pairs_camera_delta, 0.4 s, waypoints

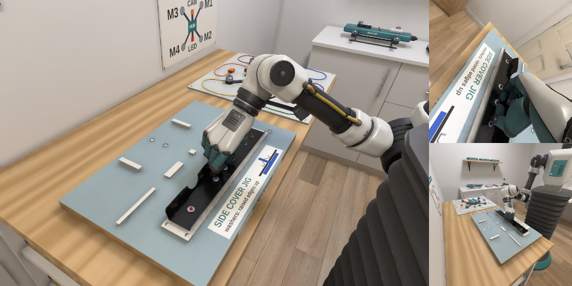R 17 53 620, -19 71 68, -60 47 -65, 1, tips 18 35 106, 18 59 107, 6 43 74, -10 40 65, -21 39 59. Base. Camera 459, 4 -79 -61

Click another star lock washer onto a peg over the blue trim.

position x=+0 y=+5 z=+4 grip=-1 thumb thumb_x=+0 thumb_y=+2 thumb_z=+1 index index_x=+0 index_y=-2 index_z=+1 middle middle_x=+1 middle_y=+0 middle_z=+0 ring ring_x=+0 ring_y=+0 ring_z=+1 little little_x=+0 little_y=+0 little_z=-1 | base forward=+0 left=+0 turn_left=+0.0
